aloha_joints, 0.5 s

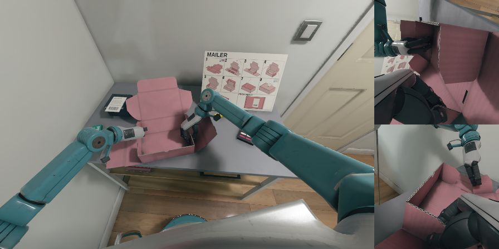R joints 54 16 -47 55 81 -86 -57, 469 -100 24, -35 -3 -94, 4 100 -5, 0, tips 15 42 124, 20 52 124, 1 55 126. L joints 33 35 -43 97 54 -41 -69, 543 135 53, 66 1 -75, -2 100 -1, 0, tips 14 -39 124, 21 -50 125, 5 -51 124. Torso joints 331. Base. Camera 133 -15 581, 61 -12 -78, -19 -98 0
[0.573, 0.610, -0.748, 1.690, 0.944, -0.720, -1.208, 0.00, 0.014, -0.039, 0.124, 0.021, -0.050, 0.125, 0.005, -0.051, 0.124, 0.939, 0.271, -0.827, 0.968, 1.414, -1.501, -0.999, 0.00, 0.015, 0.042, 0.124, 0.020, 0.052, 0.124, 0.001, 0.055, 0.126, 0.331, 0.000, 0.000, 0.000]

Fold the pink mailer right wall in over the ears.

[0.432, 0.633, -0.753, 1.735, 0.812, -0.547, -1.234, 0.00, 0.021, -0.075, 0.104, 0.019, -0.024, 0.111, 0.005, -0.040, 0.117, 0.935, 0.269, -0.832, 0.964, 1.404, -1.487, -1.003, 0.01, 0.021, 0.078, 0.103, 0.020, 0.031, 0.113, 0.005, 0.040, 0.117, 0.331, 0.000, 0.000, 0.000]
